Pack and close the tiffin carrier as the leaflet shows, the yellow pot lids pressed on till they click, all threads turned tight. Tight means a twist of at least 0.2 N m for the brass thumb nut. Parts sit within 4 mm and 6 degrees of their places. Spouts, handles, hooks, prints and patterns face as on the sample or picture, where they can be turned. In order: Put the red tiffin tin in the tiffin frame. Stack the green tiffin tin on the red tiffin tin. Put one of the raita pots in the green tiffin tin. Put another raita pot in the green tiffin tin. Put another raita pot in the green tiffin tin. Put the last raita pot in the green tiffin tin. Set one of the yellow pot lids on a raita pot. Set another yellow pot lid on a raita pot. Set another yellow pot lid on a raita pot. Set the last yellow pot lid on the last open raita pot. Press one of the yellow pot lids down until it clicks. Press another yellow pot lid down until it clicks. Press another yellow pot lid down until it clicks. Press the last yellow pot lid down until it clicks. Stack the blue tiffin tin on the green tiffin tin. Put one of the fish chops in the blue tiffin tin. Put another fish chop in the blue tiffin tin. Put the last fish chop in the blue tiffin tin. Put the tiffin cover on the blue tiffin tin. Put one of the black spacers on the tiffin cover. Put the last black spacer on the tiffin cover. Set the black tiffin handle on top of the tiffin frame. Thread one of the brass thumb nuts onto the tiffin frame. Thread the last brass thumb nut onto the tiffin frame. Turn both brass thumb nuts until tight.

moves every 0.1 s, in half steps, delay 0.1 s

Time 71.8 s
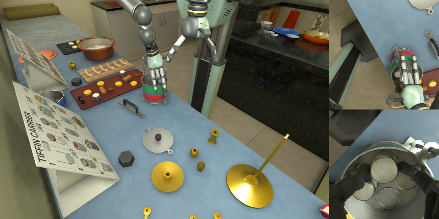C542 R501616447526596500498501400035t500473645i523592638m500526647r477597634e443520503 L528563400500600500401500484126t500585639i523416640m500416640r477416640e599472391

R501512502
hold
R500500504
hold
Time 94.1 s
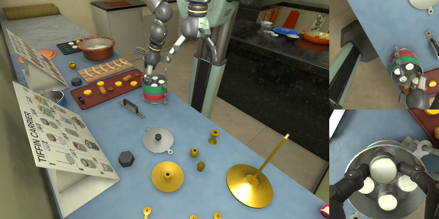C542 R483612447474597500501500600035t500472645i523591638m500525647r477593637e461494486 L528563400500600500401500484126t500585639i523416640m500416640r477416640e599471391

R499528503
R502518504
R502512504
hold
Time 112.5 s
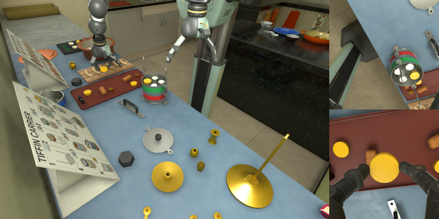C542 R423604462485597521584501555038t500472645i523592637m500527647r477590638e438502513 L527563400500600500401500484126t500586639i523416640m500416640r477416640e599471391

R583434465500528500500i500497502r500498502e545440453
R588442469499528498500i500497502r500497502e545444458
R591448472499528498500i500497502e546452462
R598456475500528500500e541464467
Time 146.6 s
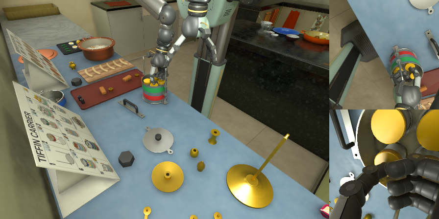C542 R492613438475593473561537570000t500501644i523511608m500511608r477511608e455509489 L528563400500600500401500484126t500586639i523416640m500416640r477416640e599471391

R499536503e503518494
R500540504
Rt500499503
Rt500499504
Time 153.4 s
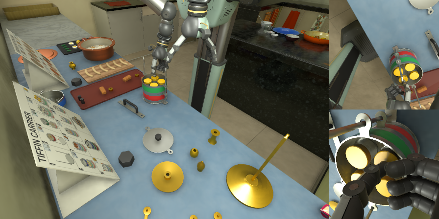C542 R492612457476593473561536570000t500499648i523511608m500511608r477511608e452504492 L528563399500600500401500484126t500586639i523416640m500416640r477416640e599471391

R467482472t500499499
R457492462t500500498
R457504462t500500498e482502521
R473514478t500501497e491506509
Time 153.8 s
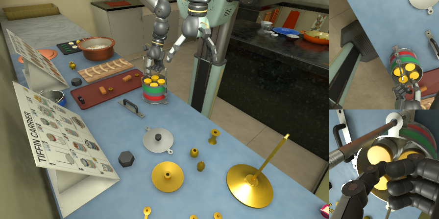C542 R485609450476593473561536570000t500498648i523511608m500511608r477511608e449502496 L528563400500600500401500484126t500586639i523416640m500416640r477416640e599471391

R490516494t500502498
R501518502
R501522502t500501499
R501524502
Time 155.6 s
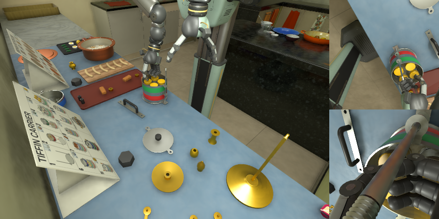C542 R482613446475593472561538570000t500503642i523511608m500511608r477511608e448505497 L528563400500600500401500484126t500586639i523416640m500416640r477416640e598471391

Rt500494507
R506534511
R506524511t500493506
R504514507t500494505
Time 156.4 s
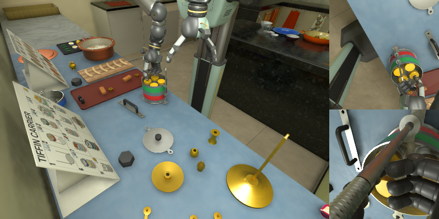C542 R483612447476593473561536570000t500498649i523511608m500511608r477511608e448504497 L528563399500600500401500484126t500585639i523416640m500416640r477416640e599471391

R521458505t500501498
R530454505t500502497e517464489
R535456502
R534466500t500503497
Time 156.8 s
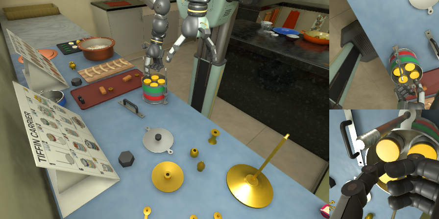C542 R486604448476593473561536570000t500497648i523511608m500511608r477511608e450498496 L528563400500600500401500484126t500586639i523416640m500416640r477416640e599471391

R528478501
R517488502
hold
hold
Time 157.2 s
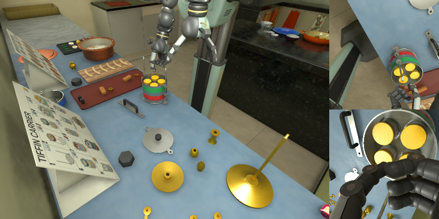C542 R492599447476593473561536570000t500500646i523511608m500511608r477511608e454494493 L528563399500600500401500484126t500585639i523416640m500416640r477416640e599471391

hold
hold
hold
hold
R502502504
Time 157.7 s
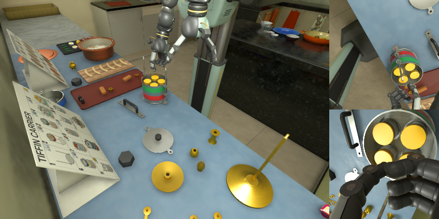C542 R492599447476593473561536570000t500500645i523511608m500511608r477511608e454494493 L528563400500600500401500484126t500585639i523416640m500416640r477416640e599471391

hold
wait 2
Rt500496501i500501503m500501503r500501503
Rt500472506i500514521m500514521r500514521
Rt500434501i500549534m500549534r500549534
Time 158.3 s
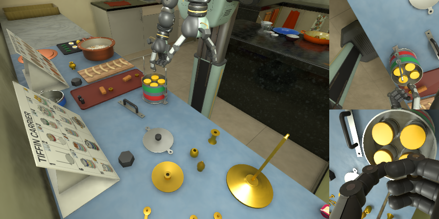C542 R492599447476593473561536570000t500499646i523511610m500512610r477512610e454494493 L528563400500600500401500484126t500585639i523416640m500416640r477416640e599471391

Rt500414488i500579522m500579522r500579522
Rt500422478i500575502m500575502r500575502
Rt500444474r500548489
Ri500520490m500521489r500520490
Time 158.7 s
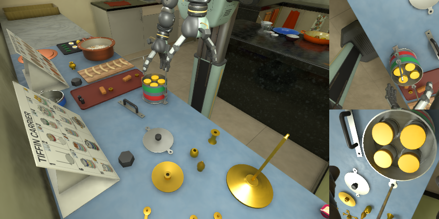C542 R492599447476593473561536570126t500419641i523587637m500588638r477588637e454494493 L528563400500600500401500484126t500586639i523416640m500416640r477416640e599471391

Rt500485488i500510494m500510494r500510494
hold
hold
R499492503
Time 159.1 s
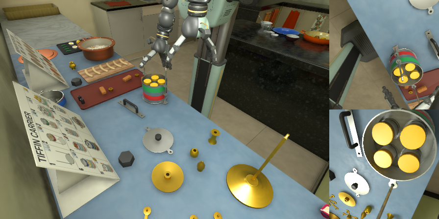C542 R492599447476593473561536570126t500399626i523602629m500603629r477602629e454494493 L528563400500600500401500484126t500585639i523416640m500416640r477416640e599471391

R499482503
R499470503e505464509
R501464502e512448510
R502474504e508464507
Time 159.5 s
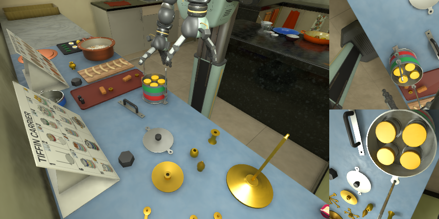C542 R492595447476593473561536570126t500398625i523602629m500603629r477603628e454490494 L527563400500600500401500484126t500586639i523416640m500416640r477416640e599471391

Re502488504
R499504503
R499510503
R499508503
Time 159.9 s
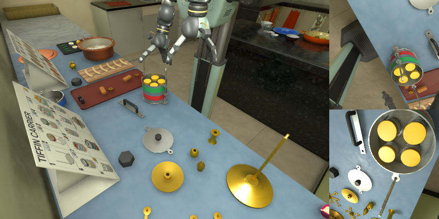C542 R492593447476593473561536570126t500398625i523602629m500603629r477603628e456486494 L528563400500600500401500484126t500585639i523416640m500416640r477416640e599471391

hold
hold
hold
hold
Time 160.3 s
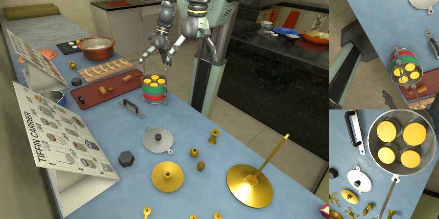C542 R492594447476593473561536570126t500398625i523602629m500603629r477603628e456486494 L528563400500600500401500484126t500585639i523416640m500416640r477416640e599471391

hold
B499499505
B498497514
B496494525
B494492534
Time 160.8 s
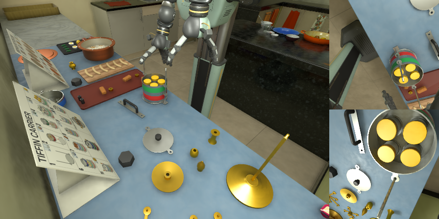C542 R493594446476593473560536571126t500398625i523602629m500603629r477603628e456486493 L530563399500600500402500482126t500586639i523416640m500416640r477416640e601471392

R503498505 B493490542
B492488551
B491486558
B489485565
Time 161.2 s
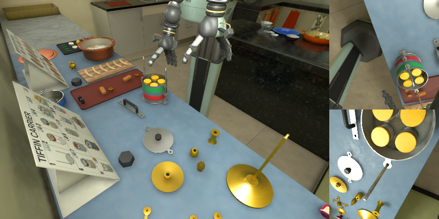C542 R503594443480593470551536578126t500398625i523602629m500603629r477603628e460486484 L545563401500600500405500470126t500586639i523416640m500416640r477416640e616471402

B489484570
B488482575
B488481577
B488481578
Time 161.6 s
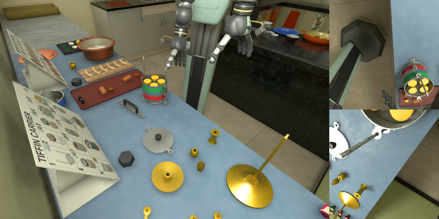C542 R519594439487593467533536587126t500398625i523602629m500603629r477603628e468486470 L569563407500600500413500450126t500585639i523416640m500416640r477416640e639471424

B488482579
B488482578
B488482576
B489482573
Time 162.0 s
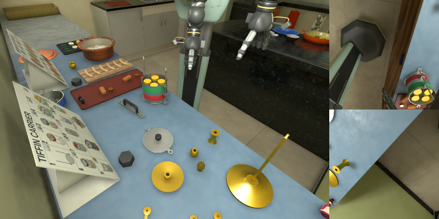C542 R538594440495593464511536593126t500398625i523602629m500603629r477603628e481486458 L594563420500600500427500431126t500586639i523416640m500416640r477416640e658471453

R497498504499500498500 B489484568
B490486562
B491487555
B493489547
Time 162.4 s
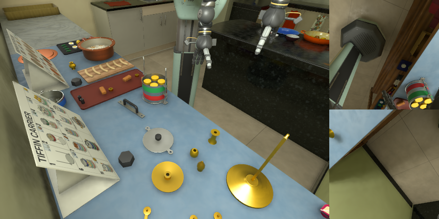C542 R554594444503593464492536593126t500398625i523602629m500603629r477603628e494486449 L613563437500600500444500417126t500586639i523416640m500416640r477416640e668471482

B494491539
B495493530
B496495520
B498498510
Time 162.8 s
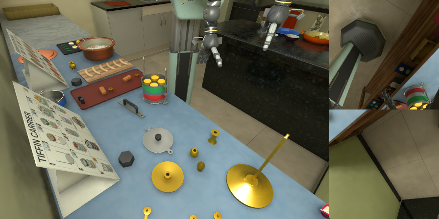C542 R563594447508593465480536591126t500398625i523602629m500603629r477603628e503487446 L622563447500600500454500411126t500585639i523416640m500416640r477416640e671471500

hold
hold
R497498499m500499500r500499500
R488498490t500504504i500496503m500495503r500495503
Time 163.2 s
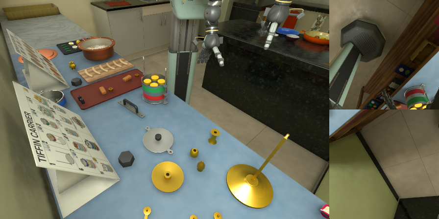C542 R564594448508593465479536591126t500398625i523602629m500603629r477603628e504487445 L623563449500600500456500410126t500586639i523416640m500416640r477416640e672471502

R478496476500502500500t500507507i500492505m500491505r500491505
R459494454501506497500t500510509i500488507m500489506r500490506
R443492435502512495500t500512510i500488508m500489507r500489507
R430490424503520494500t500512509i500489507m500490507r500490507
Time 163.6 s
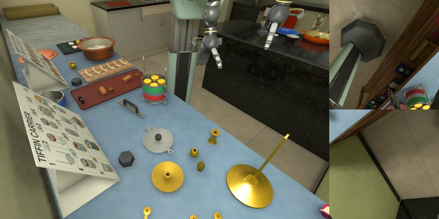C542 R558593440508593465482536592126t500404631i523593634m500593635r477593634e491487444 L623563449500600500456500410126t500586639i523416640m500416640r477416640e672471502

R425490422505526493500t500512507i500495502m500495502r500494504
R421490424506528490500t500502501i500498501m500498501r500499500e398504513
R420490427506530490500t500502502i500498502m500498502r500498502
R418488430506532490500t500509505i500495503m500494503r500494503
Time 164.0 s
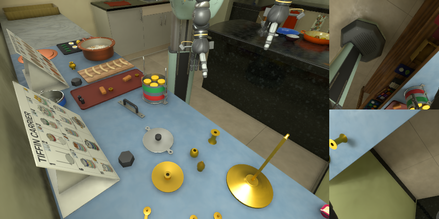C542 R544592425508594467499533594126t500414638i523586638m500586639r477586639e475488446 L623563449500600500456500410126t500585639i523416640m500416640r477416640e672471502

R412490433506532490500t500528511i500486506m500485507r500485507
R410492437504530491500t500500501i500499501m500499501r500499501
R410492441505530493500t500494497e441508525
R407492445505532493500e446506526
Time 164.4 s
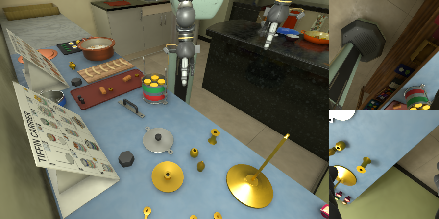C542 R525590410507595470524528593126t500428645i523578643m500577643r477577643e456490451 L623563449500600500456500410126t500585639i523416640m500416640r477416640e672471502

R407490448505532493500e449508527
R405490453505530493500m500501499e452512525
R402492457505530493500t500498499e457512525
R399494463505532493500e461512525
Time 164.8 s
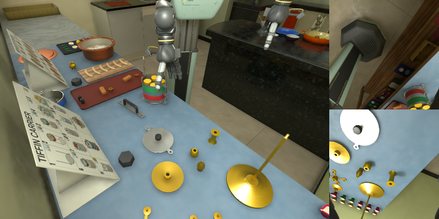C542 R505588398506596473547521586126t500416640i523584641m500584641r477584641e444492457 L623563449500600500456500410126t500585639i523416640m500416640r477416640e672471502

R397494469505532493500e467514522
R395494472503532494500e470512520
R395494477504532495500
R396494483504532495500
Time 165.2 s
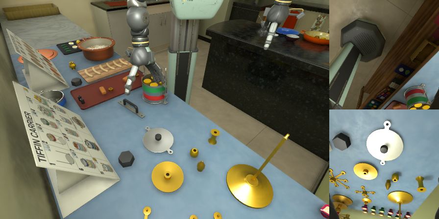C542 R479587389506597476570513571126t500414639i523584641m500584641r477584641e433495465 L623563449500600500456500410126t500586639i523416640m500416640r477416640e672471502

R394496488504532495500
R392498494504532495500
R394498500506532494500
R395498506506532494500
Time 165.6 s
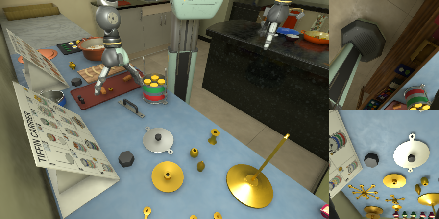C542 R458587386505597478583508554126t500414639i523584641m500584641r477584641e428497469 L623563449500600500456500410126t500585639i523416640m500416640r477416640e672471502

R395500511504530495500
R393502516503530496500
R396502521504530498500
R396504526504526498500
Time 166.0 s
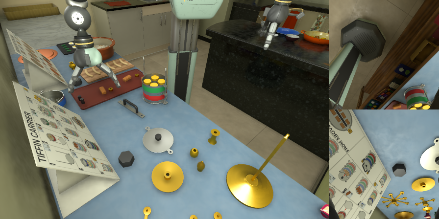C542 R435587388504598481594502534126t500414639i523584641m500584641r477584641e423501474 L623563449500600500456500410126t500585639i523416640m500416640r477416640e672471502

R398504529504518498500
R400506537502510499500
R402508541
R402512545
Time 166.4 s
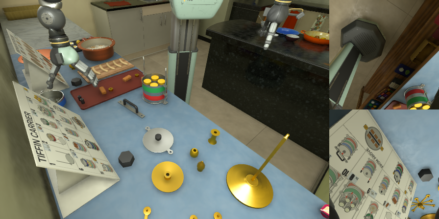C542 R412589394504598483598500520126t500414639i523584641m500584641r477584641e420503479 L623563449500600500456500410126t500585639i523416640m500416640r477416640e672471502

R405512548
R408516553501502502500
R412518556
R413520558
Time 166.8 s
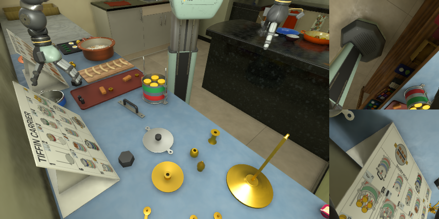C542 R388593406504599483598499519126t500414639i523584641m500584641r477584641e416507484 L622563449500600500456500410126t500586639i523416640m500416640r477416640e672471502

R415524561
R419530566
R424536565e500536496
R431544562e507542487
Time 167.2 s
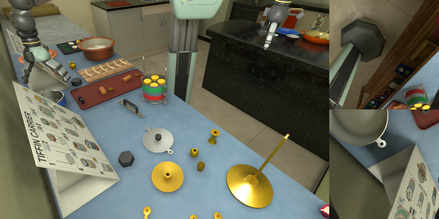C542 R371599417504598483598500519126t500414639i523584641m500584641r477584641e414511486 L623563449500600500456500410126t500586639i523416640m500416640r477416640e672471502

R441554559e507544487
R459552542
R476548531
R491536516
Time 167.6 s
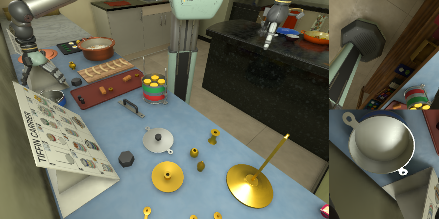C542 R357611428504598483598499519126t500414639i523584641m500584641r477584641e416520484 L622563449500600500456500410126t500585639i523416640m500416640r477416640e672471502

R498524508
R502510504
hold
R504496503
